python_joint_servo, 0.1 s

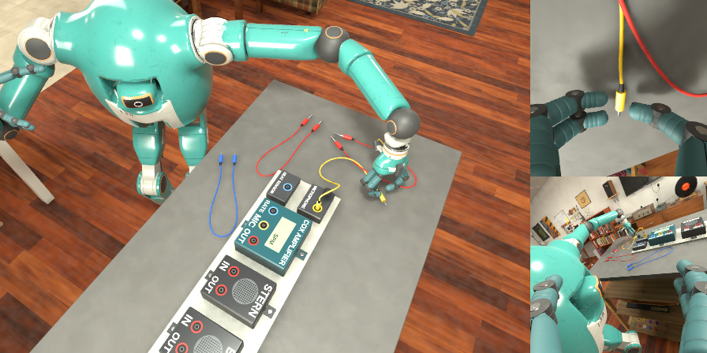R joints 37 41 37 135 129 -86 93, 301 -176 264, 0 99 -13, 92 -6 -40, 126, tips 0 -75 146, 12 74 147, -12 74 147. L joints 3 97 10 65 102 -75 -97, 395 713 24, 15 3 -99, -29 96 -1, 21, tips 0 19 130, 12 -19 131, -12 -18 131. Torso joints 408. Base. Camera 951 386 849, -59 0 -81, -2 100 1
right.servo_j([0.638, 0.708, 0.651, 2.360, 2.254, -1.506, 1.623])
right.gripper.move(0.126)
right.move_thumb(0.000, -0.075, 0.146)
right.move_index(0.012, 0.074, 0.147)
right.move_middle(-0.012, 0.074, 0.147)
left.servo_j([0.047, 1.693, 0.181, 1.131, 1.779, -1.301, -1.686])
left.gripper.move(0.021)
left.move_thumb(0.000, 0.019, 0.130)
left.move_index(0.012, -0.019, 0.131)
left.move_middle(-0.012, -0.018, 0.131)
torso.move(0.408)
base.move(0.000, 0.000, 0.000)

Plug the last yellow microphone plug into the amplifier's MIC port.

left.servo_j([0.064, 1.696, 0.161, 1.128, 1.778, -1.310, -1.695])
left.move_index(0.012, -0.020, 0.131)
